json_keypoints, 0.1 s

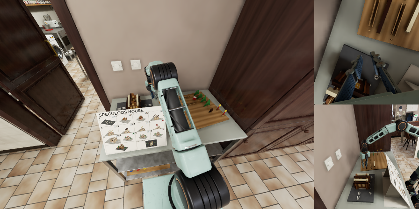R 711 34 132, 13 -11 -98, -77 -64 -3, 27. Base. Camera 1 123 743, 71 -11 -70, -16 -99 0
{"arm": {"points": [694.7, 47.4, 250.1, 728.9, 49.4, 132.7, 692.8, 19.2, 131.1]}, "base": [0.0, 0.0, 0.000]}

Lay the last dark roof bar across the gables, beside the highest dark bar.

{"arm": {"points": [698.2, 11.5, 238.3, 732.3, 8.2, 120.9, 691.9, -16.0, 119.3]}, "base": [0.0, 0.1, 0.000]}
